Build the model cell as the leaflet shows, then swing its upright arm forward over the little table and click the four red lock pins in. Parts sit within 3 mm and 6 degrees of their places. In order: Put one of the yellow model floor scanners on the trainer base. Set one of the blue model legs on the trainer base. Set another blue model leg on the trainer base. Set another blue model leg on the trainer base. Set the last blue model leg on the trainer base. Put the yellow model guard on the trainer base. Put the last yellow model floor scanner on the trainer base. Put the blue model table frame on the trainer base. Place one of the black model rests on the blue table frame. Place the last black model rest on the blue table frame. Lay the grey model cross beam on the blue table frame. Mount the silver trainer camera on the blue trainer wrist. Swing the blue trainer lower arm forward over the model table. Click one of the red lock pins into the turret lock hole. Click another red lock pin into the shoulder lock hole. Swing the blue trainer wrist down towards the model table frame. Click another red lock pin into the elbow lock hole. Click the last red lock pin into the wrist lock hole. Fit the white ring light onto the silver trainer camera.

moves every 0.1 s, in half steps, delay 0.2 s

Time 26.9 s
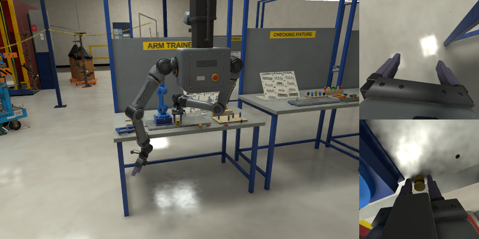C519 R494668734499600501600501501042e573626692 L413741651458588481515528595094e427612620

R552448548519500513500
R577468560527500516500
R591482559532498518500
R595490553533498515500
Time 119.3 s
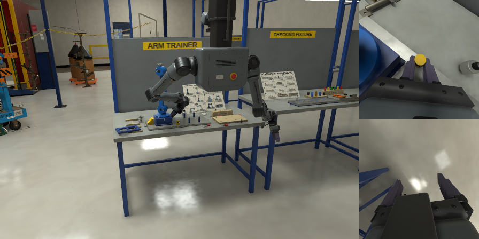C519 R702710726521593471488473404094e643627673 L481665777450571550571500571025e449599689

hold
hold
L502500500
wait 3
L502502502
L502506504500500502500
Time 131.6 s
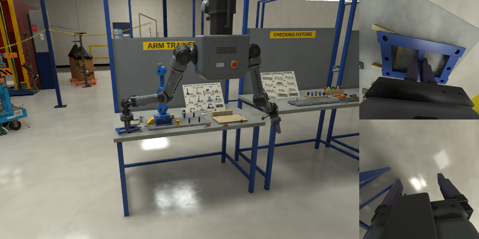C519 R702691726521593471488473404094e643608673 L393674709500600499410500455013e472600679

L502472500
L513452491502498502500
R500500500 L529438484502494504500
L552436476504488506500
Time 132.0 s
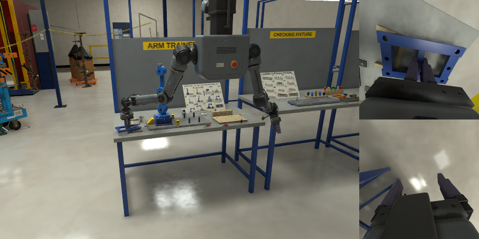C519 R702691726521593471488473404094e643608673 L393670708500600500411500455013e472601677

L570436474509484509500
L584442477513480509500
L589448483513478509500
L591452489513478509500
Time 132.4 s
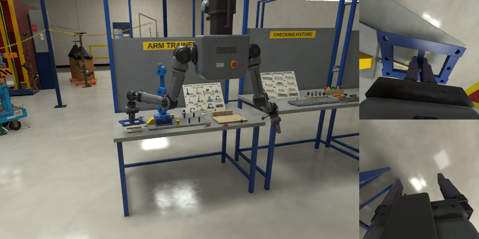C519 R702691726521593471488473404094e643608673 L408655703492599506417496445013e483608657

L594454492515476507500e537500411
L598460498518474505500e544496420
L599464506518474505500e551494430
L599468514518474501500e539490435
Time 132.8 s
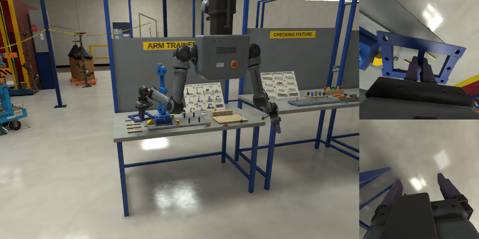C519 R702691726521593471488473404094e643608673 L429645701483598515428498430013e493609637

L600470518520474496500e519484440
L598474524520474494500e502482446
L599480530517474491500e480480453
L599484538515474485500e453480468
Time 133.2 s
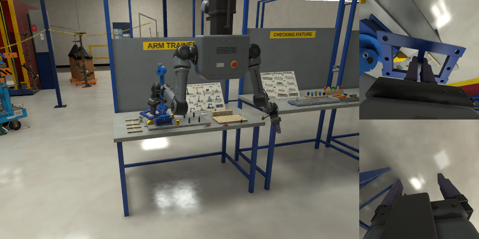C519 R702691726521593471488473404094e643608673 L451638706480595525444510418013e498606623

L600486544513474483500
L598490548508474479500
L596496550506474477500
L595500557500474478500
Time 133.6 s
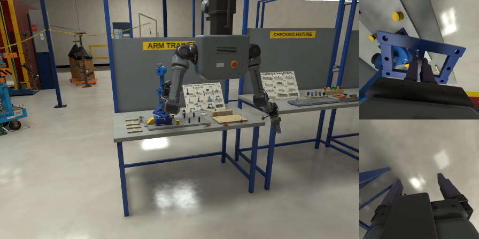C519 R702691726521593471488473404094e643608673 L473636714486594530464523410013e482601619

L593504559496474478500
L585508563492474481500
L584512568491474483500
L578516572487476487500
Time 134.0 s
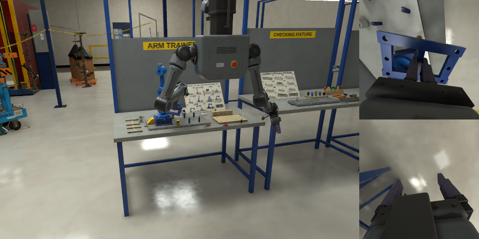C519 R702691726521593471488473404094e643608673 L493637727495597525487525404013e471603636

L574520574485476489500
L568524577485476491500
L565528579483478493500
L558534578484478495500
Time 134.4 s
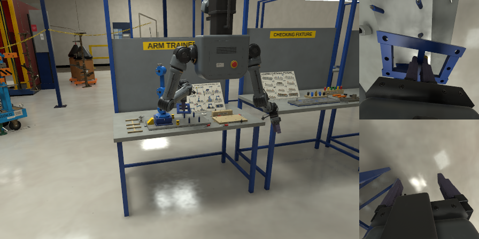C519 R702691726521593471488473404094e643608673 L509642743499599514507514401013e479607659

L552538578486480497500
L542544571488484499500
L533546560492488501500
L519538541496492500500
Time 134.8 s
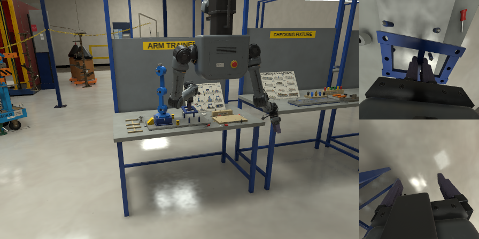C519 R702691726521593471488473404094e643608673 L521651759501600502522502403013e496607678

L508526521498496500500
L501514510
hold
hold
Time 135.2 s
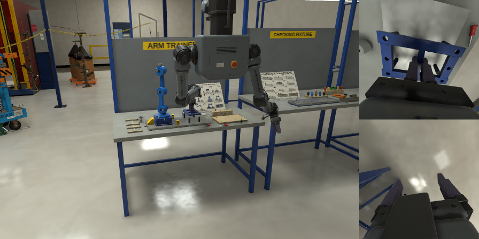C519 R702691726521593471488473404094e643608673 L524657765500600500526499403013e505606683

hold
L498504500
L498510500
L500514500
L500516500
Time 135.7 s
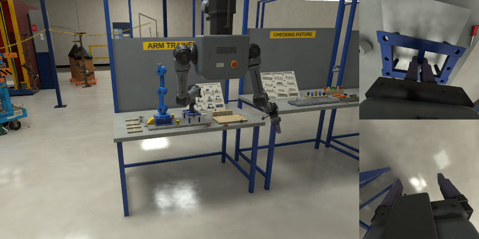C519 R702691726521593471488473404094e643608673 L523658765500600500526500403013e506606683

L500516500
L500514498
L500508498
hold
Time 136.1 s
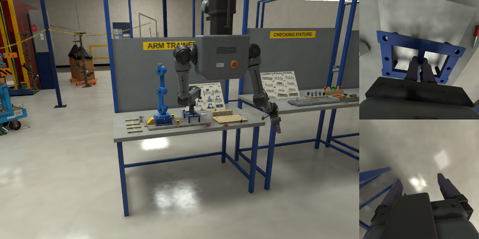C519 R702691726521593471488473404094e643608673 L523662765500600500526500403013e508606682

hold
R490492503500500500460 L498500500500500500517
R479482508500498502460 L500498500
R461468517500494504460 L500488500
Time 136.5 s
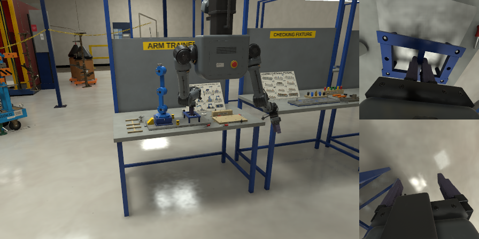C519 R702691726521593471488473404094e643608673 L523662765500600500526500403013e508606682

R444456529502488506500 L498474498
R429452540505484508460 L483454491502502500500
R421452546505482508473 L468444476502506500500
R418454553503478510500 L446458456504514500500
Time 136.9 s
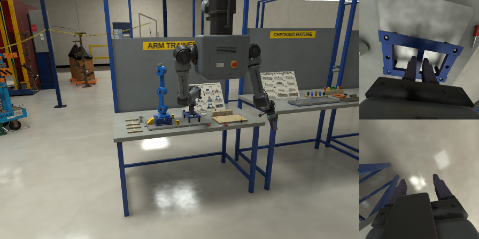C519 R692683731520594474495474403057e641607668 L523658765500600500526500403030e503606681

R420458555505476510500 L431478441506520498500
R420460559507474509500 L424494432508522499500e451514416
R419464561505472510500 L422502430510526501500e465510409
R421468567507472509500 L424508430510528503500e484508403
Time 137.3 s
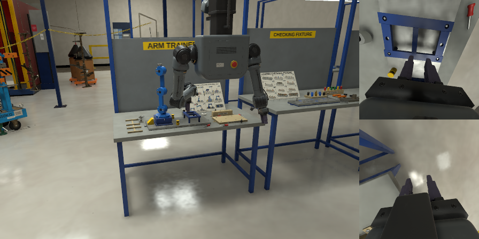C519 R674673742518597481514478403037e640608668 L511650754501600505515504401030e490609668

R423470568509470509500 L426512430508528505500e502504400
R423472568509470507500 L426516428507530507500e516502404
R421474571509468507500 L426518428507532509500e535498409
R422476572508468505500 L428520430503534512500e550494418
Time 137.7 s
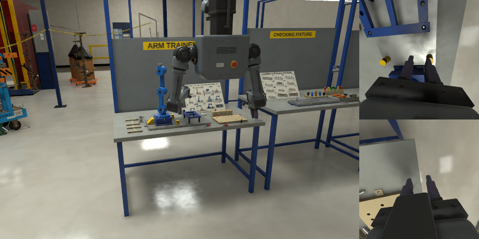C519 R657666757515598490536485408037e638609674 L494652739500599512493512401030e491610646

R424478572510468505500 L430524427501534512500e561490429
R424482574510468503500 L432528423497536514500e564490443
R424484576510468503500 L433530421493536515500e561488455
R424484578512468501500 L433532421489536513500
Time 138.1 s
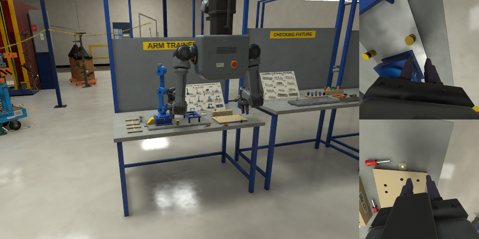C519 R639661772512599500558493419037e635610684 L478656722496599515467513406030e504608631

R424488578512468501500 L435532421485536511500
R426490580512468499500 L437534419481538510500
R426492580512468497500 L437536419478538506500
R428494582512470497500 L441540418476536502500
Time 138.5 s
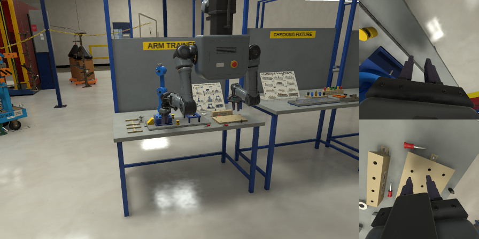C519 R623658789511599511576499435037e632610696 L464663704491599507441500419030e514606625

R430498582512472497500 L445542416474534498540
R428500582512474497500 L447542414471534494540
R430504582510476497500 L449542414473534490540
R433510586510478495500 L453546415475532486540
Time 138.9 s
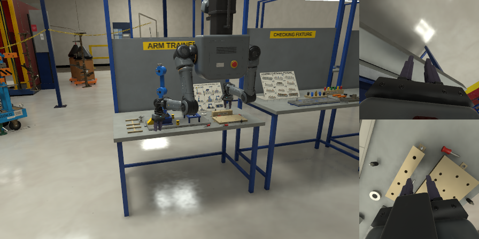C519 R607657807510597522589501454037e628607711 L452672686491599491421487440030e512605623

R437514585510478495500 L457550417476528482540
R446522579510482495500 L459550417478526480540
R455530566508488497500 L463552417480524478531
R471528544504492500500 L469556416484522475500
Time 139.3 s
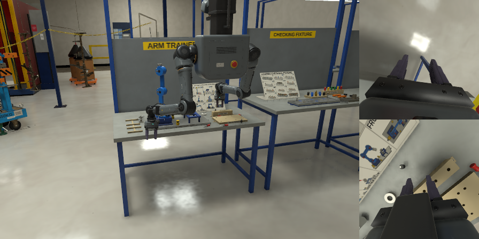C519 R592660826509595530595500470037e621600728 L441683667499597474408489462070e508606626

R486520525502496500500 L474558420486520477500
R497512510 L482558427490514481500
L487554437495510484500
L494540456497506490500
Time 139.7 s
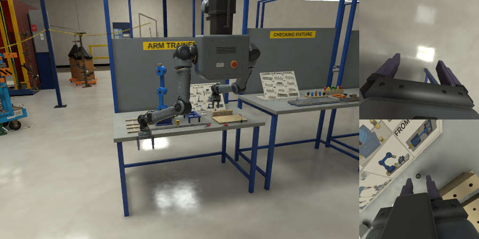C519 R587665835509594533597500474037e616595735 L435695649510592462402502479094e500608630

R500500500 L498524474
L499512488500502500500
hold
hold
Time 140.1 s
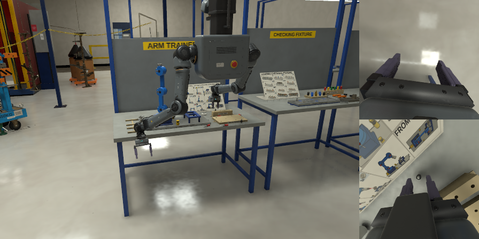C519 R587665835509594533597500474037e616595735 L434703641515591460402508482094e497608631

hold
R500508502
R500518506
R501526512
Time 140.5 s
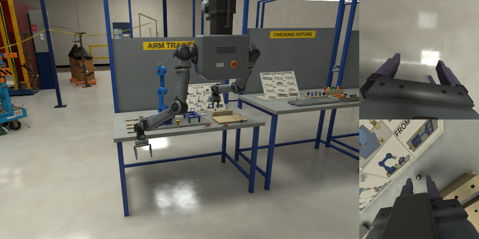C519 R587666835509594533597500474037e616595735 L434703640515591460402508483094e497608631

R503532514
R503528512
R502520506
R502510502
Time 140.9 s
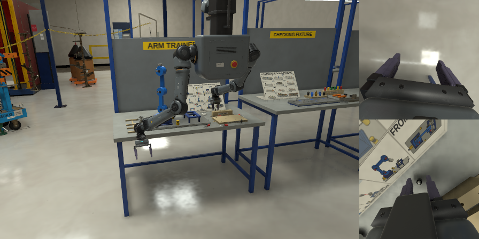C519 R587672837509594533597500474037e613591739 L434703641515591460402508483094e497608631

hold
hold
R500500500500500500463
R500500500
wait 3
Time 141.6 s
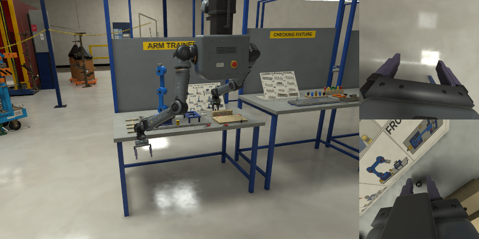C519 R587673838509594533597500474037e612590740 L434703641515591460402508483094e497608631

hold
hold
hold
hold
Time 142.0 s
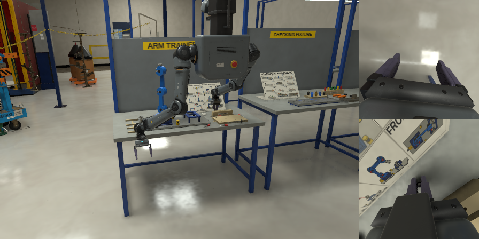C519 R587673838509594533597500474013e612590740 L434703641515591460402508483094e497608631

hold
hold
hold
R500500502
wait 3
R500488500
R498474498500498500500
